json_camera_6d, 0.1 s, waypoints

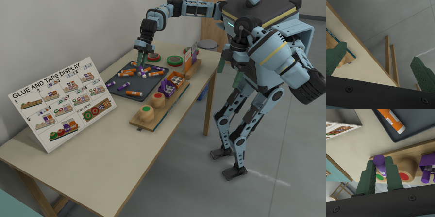R -123 -240 1299, -24 96 15, 69 6 72, 18. L 262 -128 969, -16 80 57, 32 59 -74, 110. Base. Camera 833, -3 -77 -64
{"right": {"position": [-0.123, -0.240, 1.299], "rotation": [-0.687, -0.277, 0.672, 0.687, 0.056, 0.725], "gripper": 0.018}, "left": {"position": [0.262, -0.128, 0.969], "rotation": [0.935, -0.064, 0.348, 0.317, 0.592, -0.741], "gripper": 0.110}, "base": [0.000, 0.000, 0.000]}

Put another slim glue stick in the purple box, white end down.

{"right": {"position": [-0.094, -0.230, 1.275], "rotation": [-0.793, -0.369, 0.485, 0.519, 0.008, 0.855], "gripper": 0.014}, "left": {"position": [0.262, -0.129, 0.969], "rotation": [0.933, -0.054, 0.355, 0.316, 0.594, -0.740], "gripper": 0.110}, "base": [0.000, 0.001, -0.001]}
